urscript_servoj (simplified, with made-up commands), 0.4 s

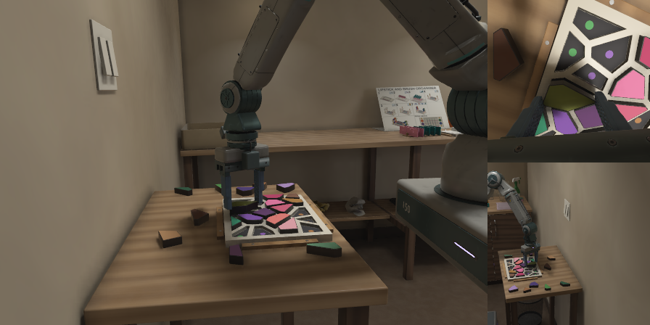R joints -10 38 -34 114 35 38 13, 503 -132 47, 1 1 -100, -86 -51 -1, 68. Torso joints 496. Base. Camera 494 642 288, 1 -98 -20, -100 0 -3
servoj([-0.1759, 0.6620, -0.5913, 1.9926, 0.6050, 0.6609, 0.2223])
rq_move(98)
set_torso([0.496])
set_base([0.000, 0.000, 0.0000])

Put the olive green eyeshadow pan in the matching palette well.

servoj([-0.1699, 0.6680, -0.5823, 1.9977, 0.6119, 0.6463, 0.2121])
rq_move(112)
set_base([0.000, 0.000, 0.0005])
